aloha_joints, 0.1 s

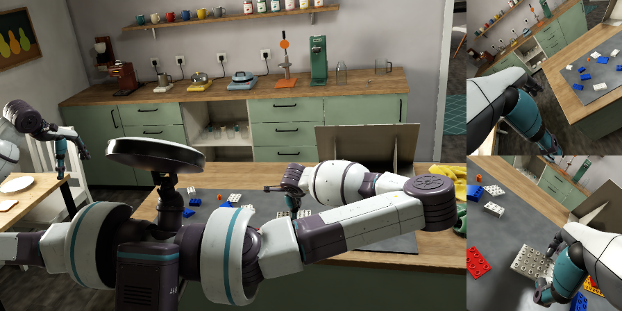R joints 144 70 -117 135 -124 63 -111, 611 -239 63, 1 1 -100, 99 11 1, 32, tips 23 22 139, 24 94 141, 9 55 85. L joints 118 107 -33 131 110 -96 31, 361 460 394, 0 0 -100, -100 0 0, 119, tips 21 14 152, 30 -130 154, 6 -130 154. Torso joints 373. Base. Camera -707 -503 962, 85 31 -42, 28 -95 -13
[2.057, 1.861, -0.568, 2.282, 1.920, -1.679, 0.537, 1.00, 0.021, 0.014, 0.152, 0.030, -0.130, 0.154, 0.006, -0.130, 0.154, 2.512, 1.218, -2.036, 2.362, -2.158, 1.096, -1.944, 0.27, 0.023, 0.022, 0.139, 0.024, 0.094, 0.141, 0.009, 0.055, 0.085, 0.373, 0.000, 0.000, 0.000]

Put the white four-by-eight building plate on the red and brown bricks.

[2.056, 1.859, -0.565, 2.281, 1.920, -1.681, 0.538, 1.00, 0.021, 0.013, 0.152, 0.030, -0.130, 0.154, 0.006, -0.130, 0.154, 2.550, 1.278, -2.030, 2.272, -2.051, 1.038, -2.130, 0.14, 0.023, 0.031, 0.138, 0.025, 0.086, 0.139, 0.009, 0.055, 0.082, 0.372, 0.000, 0.000, 0.000]
